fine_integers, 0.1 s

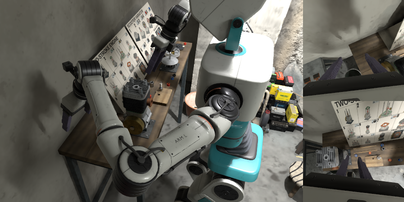R 381 -52 244, 35 17 -92, -15 -96 -24, 34. L 508 318 230, 42 -8 -91, -18 -98 0, 93. Base. Camera 34 773 824, 29 -70 -65, -92 -39 0
38147,-5216,24426,-28722,2765,-5028,3421,50834,31792,23010,30179,-2675,6681,9279,0,0,0

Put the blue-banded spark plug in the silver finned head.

38496,-8139,22454,-29231,-2210,-5683,3421,50843,31773,22989,30195,-2674,6677,9279,-7,-1,-2
